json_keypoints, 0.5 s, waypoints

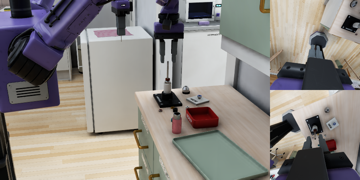R 508 -71 159, 0 0 -100, 96 -27 0, 28. L 403 157 217, 0 0 -100, 0 -100 0, 5. Base. Camera 90 -1077 467, 26 89 -36, 96 -29 -2
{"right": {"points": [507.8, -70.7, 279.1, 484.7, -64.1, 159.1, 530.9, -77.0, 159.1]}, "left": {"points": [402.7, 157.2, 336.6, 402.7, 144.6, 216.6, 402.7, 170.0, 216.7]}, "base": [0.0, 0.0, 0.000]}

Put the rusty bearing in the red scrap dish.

{"right": {"points": [508.4, -70.7, 212.6, 485.3, -64.1, 92.6, 531.6, -77.0, 92.6]}, "left": {"points": [402.9, 157.0, 336.6, 402.9, 147.2, 216.6, 402.9, 167.2, 216.6]}, "base": [0.1, 0.0, 0.000]}
